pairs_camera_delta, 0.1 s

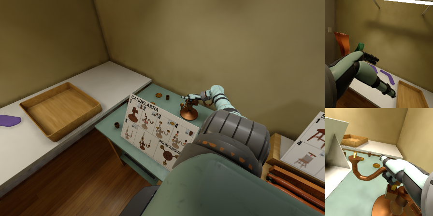R 155 -16 838, -54 78 32, -67 -63 40, 0, tips 45 84 66, 19 39 47, 4 38 45. L -506 61 79, -22 -33 92, 97 -1 23, 81, tips 13 10 103, 18 -89 104, 3 -89 105. Base. Head -54 45. Camera 729, 2 -69 -72

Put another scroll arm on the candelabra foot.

R: position x=+1 y=+4 z=+2 rotation rx=+2.8 ry=-0.7 rz=+0.8 index index_x=+0 index_y=+3 index_z=-1 middle middle_x=+0 middle_y=+3 middle_z=-1 | L: position x=+0 y=+0 z=+0 | base forward=+0 left=+0 turn_left=+0.0
